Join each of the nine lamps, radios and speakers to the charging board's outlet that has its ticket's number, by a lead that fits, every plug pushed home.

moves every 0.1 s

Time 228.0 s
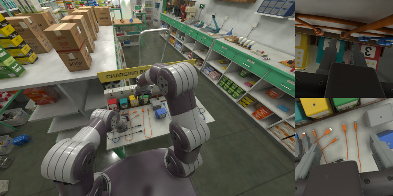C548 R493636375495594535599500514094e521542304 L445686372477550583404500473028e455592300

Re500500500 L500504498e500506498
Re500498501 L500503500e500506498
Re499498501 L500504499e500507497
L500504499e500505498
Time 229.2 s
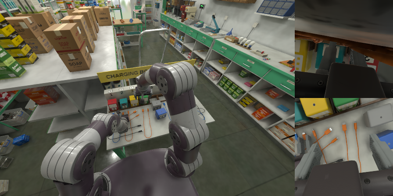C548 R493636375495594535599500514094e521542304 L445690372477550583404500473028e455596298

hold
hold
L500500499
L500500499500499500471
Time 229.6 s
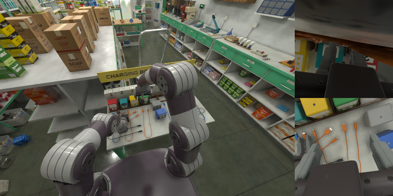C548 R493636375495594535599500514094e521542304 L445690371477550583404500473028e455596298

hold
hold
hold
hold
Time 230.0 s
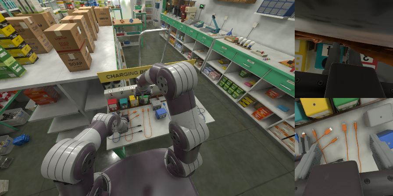C548 R493636375495594535599500514094e521542305 L445690371476550583404500472016e455596298

hold
hold
L501495496e499498493
L502489492e500493488
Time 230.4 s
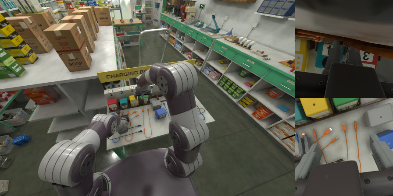C548 R493636375495594535599500514094e521542304 L445689370476550583404500473016e455596296

L500482487501498499500
L495478482501493497500
L482478480501483492500
R500499499500500500460 L469480480502473486500
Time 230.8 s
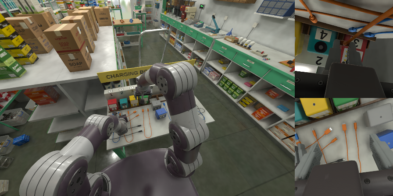C548 R493636375495594535599500514094e521542305 L442681364470551580408506462016e455588291

R500500500500499499460 L457484480503462481500
R500501500500496497473 L451486481505454476500
R501506502500489491500 L453488483507451474500
R502511503500481483500 L459488484509451473500
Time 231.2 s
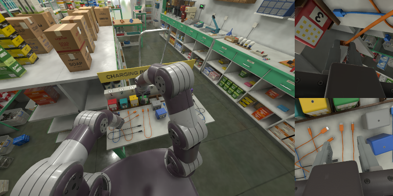C548 R493638376501594534596490525050e519543306 L421675355443563554463539416016e452579290

R504518505499471475500 L467488486511452473500
R505522507499463469500 L475488489512452473500
R504524507499459466500 L483488491513452473500
R502525506500456465500 L489488492515452473500
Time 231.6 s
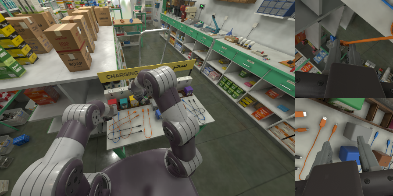C548 R495648379523589539555455570050e511550312 L412670351444578526542554427016e447572292

R498526504500456466500 L496488493517453473500
R494526502501455466500 L501488494519453473500
R488526501502455466500 L504488495519454474500
R483526499502455467500 L506488495519454474500
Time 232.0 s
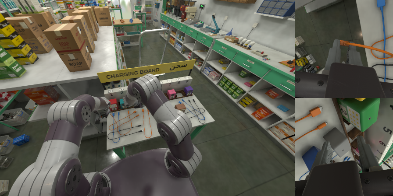C548 R491660381533573559475446580050e500560315 L413665349463591517591539490016e442565290

R475527498503454468500 L508489495520455475500
R468527496504454469500 L508490495519459477500
R461527493505452469500 L506492496516467481500
R456526492506452471500 L503493497511476487500
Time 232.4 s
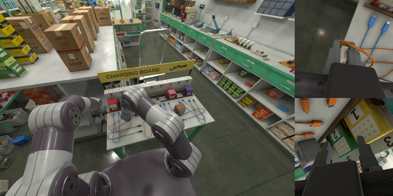C548 R479670380519559579417467545050e489573315 L415662348478595524590510543016e439560284

R454526491506455475500 L502496498506486492500
R456522491506460479500 L501498499503494497500
R466516493505470485500 L501499499501498499500
R478509495503481492500
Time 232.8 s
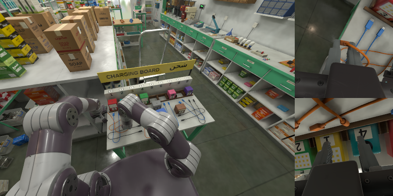C548 R461680377489551586401497490050e483585314 L416661347482595527584500555016e439559282

R490504497501490497500
R497501498500496499500
hold
L501499500
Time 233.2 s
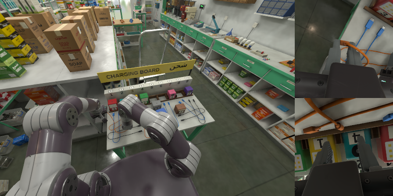C548 R458681376483550585402500481050e482586314 L416661347482595527584500555016e438559282

hold
hold
R502499500 L502499499
hold
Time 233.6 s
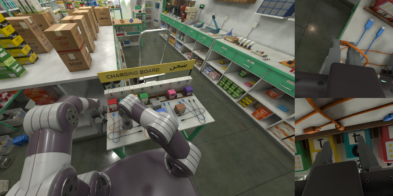C548 R458681376483550585402500481050e483586314 L416661347482595527584500555016e439559282

R502498500
hold
hold
hold
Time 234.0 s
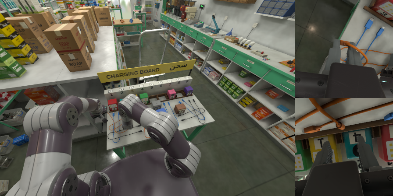C548 R458681376483550585402500481050e483586314 L416661347482595527584500555016e439559282

R501502501500497500474
R501505502500495500500
R501507503500493501500
R500508503501492501500
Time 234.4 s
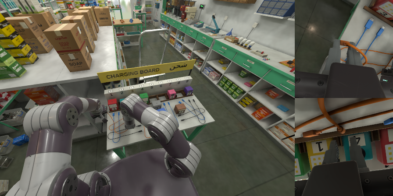C548 R458683378478550584403500474024e484587317 L416661347482595527584500555016e439559282

R501506502501494500500
R501502501500496500500
Re505501500 Le500499501
hold
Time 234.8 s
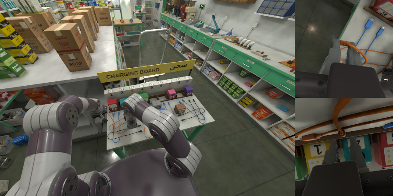C548 R458685378472550582405500468024e486589318 L416661347482595527584500555016e439559282

hold
hold
hold
R501501499
R501503499
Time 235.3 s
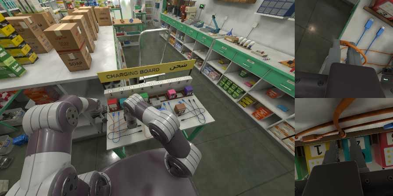C548 R458685378472550582405500468024e487589318 L416661347482595527584500555016e439559282

R500504499e502506498 Le500499501
R500504500e503507498 Le500498501
R501503500
R501504499
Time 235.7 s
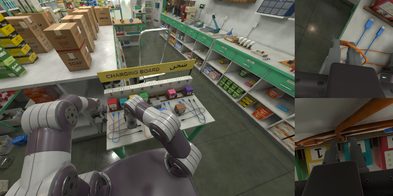C548 R458687378472550582405500468024e487591318 L416660347482595527584500555016e438558283

R501504499
R501504499
R501503499
R501499499
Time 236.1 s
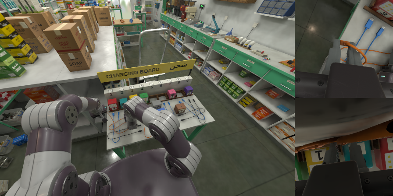C548 R458688379472549582405500468024e487593318 L416660348482595527584500555016e438558283

hold
hold
hold
hold
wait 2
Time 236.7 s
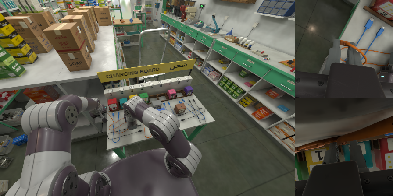C548 R458688378472550582405500468024e487592318 L416660347482595527584500555016e438558283

R500500499500500500477
hold
R501500500
hold
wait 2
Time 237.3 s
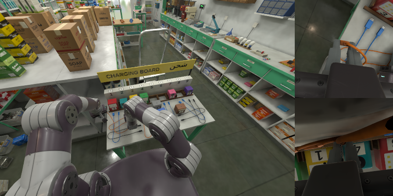C548 R458688378472550582405500468011e487592318 L416660348482595527584500555016e438558283

R502495496e504497495 Le500499500
R504489492500501500500e506491491
R509481489500503501500e509484486 Le500499501
R515475488499508503500e511479483
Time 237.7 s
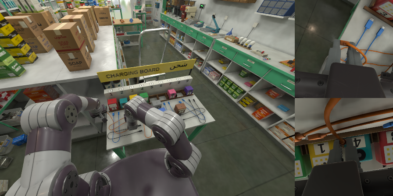C548 R461682375474550583404499471011e489588314 L416660347482595527584500555016e438557283

R527473492497518507500e512475483
R539472498495529512500e512473487
R548473506493539517500 L501498500
R551474510492546522500 L502497500
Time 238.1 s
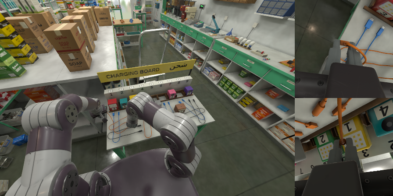C548 R475672375497553584402481508011e495577309 L416660348482595527584500555016e438557284

R546475510492548527500 L504494501500501500500
R539475508494548529500 L506489503501502500500
R532475505495548531500 L508484504501502500500
R525474504496547532500 L510481505500502500500
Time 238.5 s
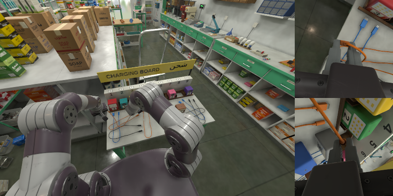C548 R493661378527569567455448572011e502565309 L418655349483594528585500553016e439555282

R518474502497546533500 L511478506500503501500
R511475501499545534500 L512477507501504501500
R506475499500546534500 L512477507501504500500
R502474498500545535500 L512477506501503500500
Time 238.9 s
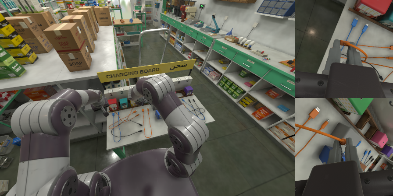C548 R497652379528583549526444579011e510556309 L423647352483594530587500549016e442552279

R498474496500545536500 L511478506501503500500
R495474495500544536500 L511479506501503500500
R493476495499540533500 L509483505501503500500
R492479495498535530500 L506487504
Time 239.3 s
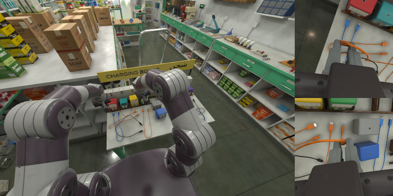C548 R495641377509593537588475541011e518549306 L427638355484594532589500545016e443549277

R493484496499526524500 L504492502
R495489497500517516500
R497494498500509508500
L500499499
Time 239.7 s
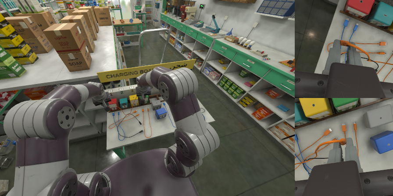C548 R493637376495593535599500514011e522546303 L428637356484594532590500544016e444549277

R500499499
hold
hold
hold
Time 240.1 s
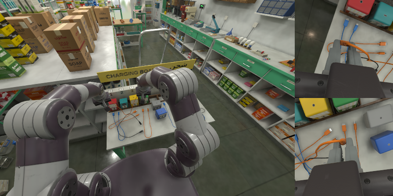C548 R493636376495593535599500514011e522546303 L428637356484594532590500544016e444549277

hold
R500499498 L500499498
hold
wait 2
B500497500
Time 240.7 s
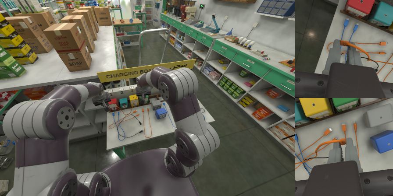C548 R493636376495593535599500514011e522546303 L428637355484594532590500544016e444549277

B500488499
B500476498
B500464497
B500454496
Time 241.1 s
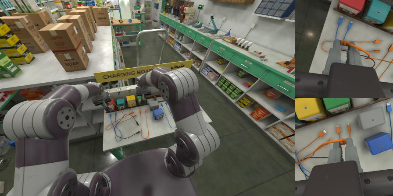C548 R494636376496593535599499514011e524546303 L429637356485594532590499544016e446549277

B500445496
B500439496
B500437495
B499435495
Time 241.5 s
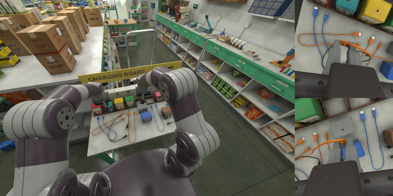C548 R493636376495593535599500514011e522546302 L428637355484594532590500544016e444549277

B499437495
B500443496
B500450496
R498499499500500500500 B500460497
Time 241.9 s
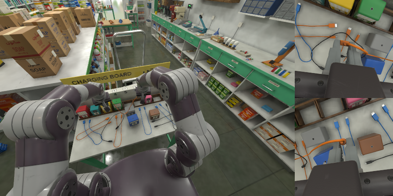C548 R493636376495593535599500514011e523546303 L427636355484593532590500544016e445549277

B500471498
R497499498 B500484499
hold
hold
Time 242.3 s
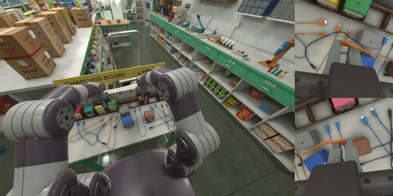C548 R492637375495594535599500514011e520546302 L427636355484594532590500544016e442549276

hold
hold
hold
hold
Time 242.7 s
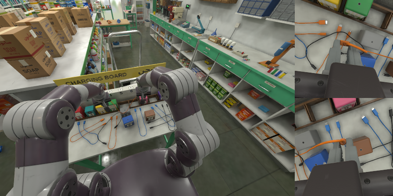C548 R493637376495593535599500514011e522546303 L428637355484594532590500544016e444549277

L500499499
hold
hold
hold
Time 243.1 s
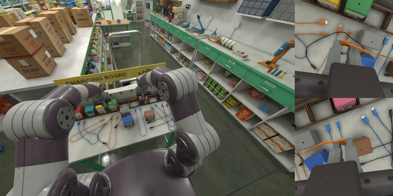C548 R493637376495593535599500514011e522546303 L428637355484594532590500544016e444549277

R494499497500498500500 L495499497500498500500
R486499495501497500500 L487500495500497500500
R473500491502494501500 L475500491500494500500
R462501488502491501500 L464500488500491500500
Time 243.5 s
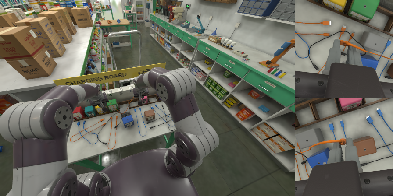C548 R489637374494593536599500517011e520546302 L424637354484594531588500547016e442549276

R456500486502489501500 L458500487500489501500
R455500486501489501500 L458501487500489501500
R456501485501489501500 L459502486500489501500
R460504484501489501500 L463503484500490501500
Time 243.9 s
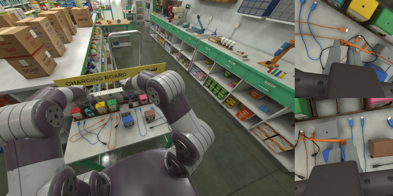C548 R468638368488592536594499534011e513548301 L405638348479594528579499562016e437549275

R470507482501491501500 L474507482499492500500
R482511480500493501500 L487511481498495499500
R494514479498495500500 L498514480498497499500
R502516478497496500500 L505517479497498498500
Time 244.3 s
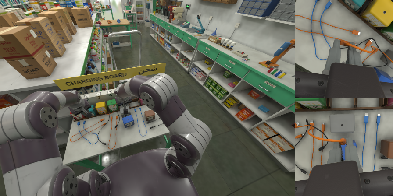C548 R459642361484592535590499543011e509550300 L397642342478594525573499568016e434549274

R506518478497497499500 L508518479497499498500
R506519478497497498500 L508517479497499498500
R505517476497497499500 L508517477497499497500
R506516474496496499500 L509517475497499497500
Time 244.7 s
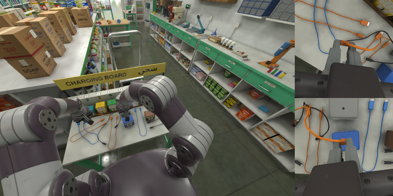C548 R461651351484594530588500548011e509550298 L400651331481596520572500570016e434550272

R508513473496496498500 L509514474497498497500
R509510472496495497500e500500497 L510509473497498498500e501494494
R509506472496495498500e503496491 L510505472498498498500
R509503471496495498500 L510503471498497498500
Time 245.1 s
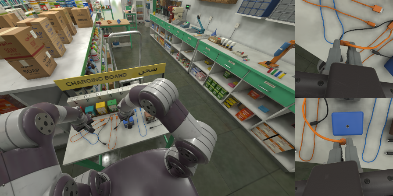C548 R464656341485596524585500553011e509550295 L404656322483597516570500571016e435549269

R510502470496495497500 L510502471497497498500
R510501471496495497500 L509501472497497498500
R509501471496495498500 L509501472498497497500
R509501471496495498500 L509501472498498498500
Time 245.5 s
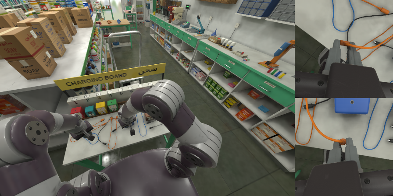C548 R467657329487597519581500559011e512548290 L407657310486598513567500574016e438547262

R509501472497495497500 L509501473498498498500
R509502475497495497500 L509502475498498498500
R507501480497496498500 L507501480498498498500
R505500486497498499500 L505500486498498499500
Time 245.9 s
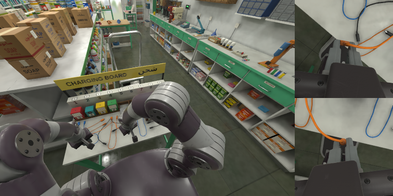C548 R471658317489599513576499565011e513546287 L411658298489599510564499577016e440545257

R503500492 L503500492
R502500496499499500500
hold
hold
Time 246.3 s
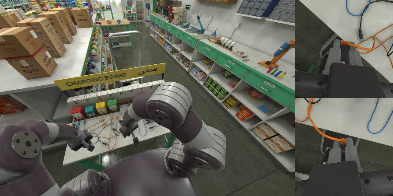C548 R472658314490599511575500566011e514546286 L412658296489599509563500577016e440544257

hold
hold
hold
R500500501
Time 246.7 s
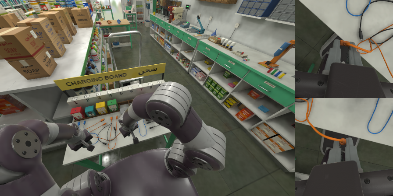C548 R472658314490599511575500566011e514546286 L412658296489599509564500577016e440544257

hold
hold
hold
hold
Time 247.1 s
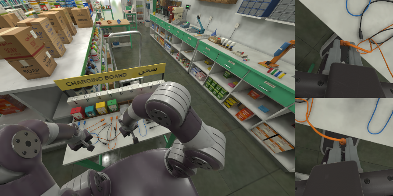C548 R472658315490599511575500566011e514546286 L412658296489599509564500577016e440544257

R499499505501501500500 L501499501e498499503
R497498513503503501500 L500499502e497498504
R493498524505506503500 L497498506e496497507
R488497535507509504500e497503505 L495497511501501501500e495497508
